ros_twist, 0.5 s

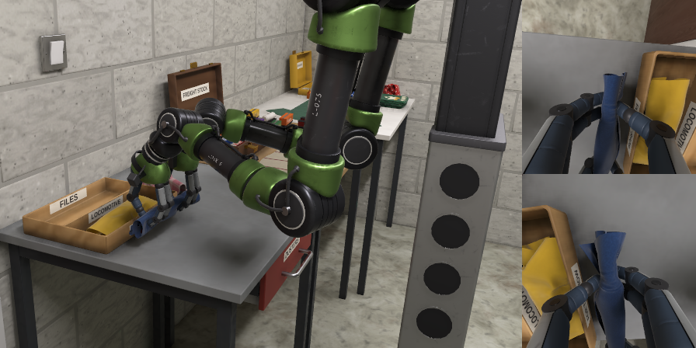R 513 -48 864, 3 0 -100, -100 2 -3, 12, tips 0 -17 146, 12 12 148, -12 10 148. L 513 84 874, 4 0 -100, 100 -1 4, 8, tips 0 14 145, 12 -11 147, -12 -13 146. Base. Camera -114 1053 1381, 33 -88 -33, -93 -37 5

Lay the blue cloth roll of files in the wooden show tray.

right_twist: {linear: {x: 0.010, y: -0.006, z: 0.027}, angular: {x: 0.00, y: 0.00, z: 0.00}}
right_gripper: {position: 0.000}
right_thumb: {thumb_x: 0.000, thumb_y: 0.000, thumb_z: 0.000}
right_index: {index_x: 0.000, index_y: 0.000, index_z: 0.000}
right_middle: {middle_x: 0.000, middle_y: 0.000, middle_z: 0.000}
left_twist: {linear: {x: 0.010, y: -0.005, z: 0.028}, angular: {x: 0.00, y: 0.00, z: 0.00}}
left_gripper: {position: 0.000}
left_thumb: {thumb_x: 0.000, thumb_y: 0.000, thumb_z: 0.000}
left_index: {index_x: 0.000, index_y: 0.000, index_z: 0.000}
left_middle: {middle_x: 0.000, middle_y: 0.000, middle_z: 0.000}
cmd_vel: {linear: {x: 0.000, y: 0.000}, angular: {z: 0.000}}
